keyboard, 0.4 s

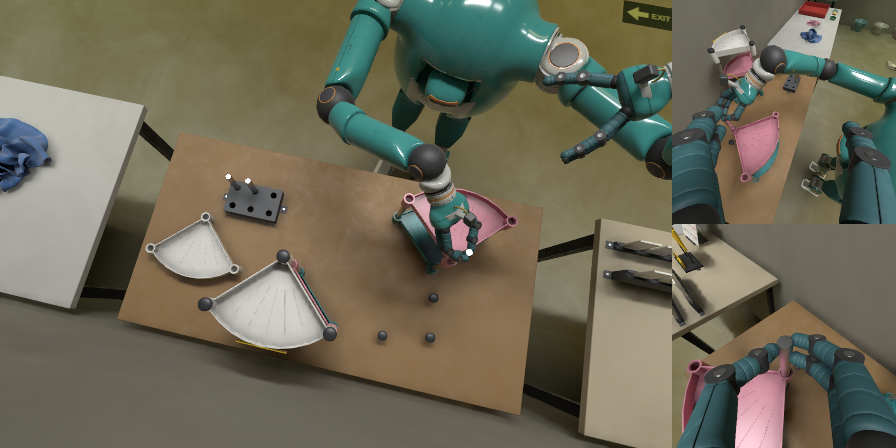R 283 845 128, 47 60 -65, -79 -3 -61, 10, tips 0 -14 145, 12 15 146, -12 13 146. L 399 630 335, -81 58 -8, -10 0 99, 126, tips 0 75 145, 12 -74 147, -12 -74 147. Base. Camera 1208, -1 98 22, 100 1 0

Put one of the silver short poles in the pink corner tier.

R> f16 w1 x10
